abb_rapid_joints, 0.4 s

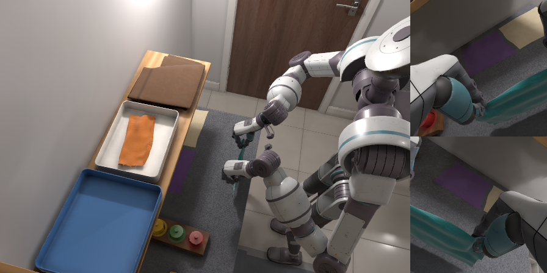R joints 35 41 -64 137 12 -94 74, 415 -52 159, -5 6 -100, 100 -1 -5, 0, tips 19 49 154, 30 64 155, 5 63 155. L joints 2 25 -20 139 7 -92 34, 419 135 162, -5 -6 -100, -100 0 5, 0, tips 20 -48 153, 29 -58 153, 6 -61 153. Torso joints 569. Base. Camera 420 898 1522, 10 -57 -82, -97 -23 4
T_ROB_R: MoveAbsJ [35.3,41.4,-64.2,136.7,12.5,-94.0,74.3], vmax, fine, tool0;
T_ROB_R: g_MoveTo 0.0;
T_ROB_R: Set_thumb [18.7,48.6,153.9];
T_ROB_R: Set_index [29.9,63.7,155.2];
T_ROB_R: Set_middle [4.5,63.4,155.5];
T_ROB_L: MoveAbsJ [1.6,24.6,-20.5,139.1,6.9,-92.3,33.9], vmax, fine, tool0;
T_ROB_L: g_MoveTo 0.0;
T_ROB_L: Set_thumb [19.6,-47.6,152.6];
T_ROB_L: Set_index [29.2,-57.9,153.3];
T_ROB_L: Set_middle [5.6,-61.3,153.2];
Set_torso [568.6];
Set_base [0.0,0.0,0.0];

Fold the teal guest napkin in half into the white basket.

T_ROB_R: MoveAbsJ [35.4,41.3,-64.2,136.8,12.6,-94.2,74.3], vmax, fine, tool0;
T_ROB_R: Set_thumb [25.5,83.1,139.6];
T_ROB_R: Set_index [28.4,40.9,144.6];
T_ROB_R: Set_middle [6.9,51.8,148.9];
T_ROB_L: Set_thumb [25.0,-75.9,141.3];
T_ROB_L: Set_index [28.5,-40.5,145.1];
T_ROB_L: Set_middle [6.5,-53.6,149.1];
Set_base [0.0,-0.1,0.0];
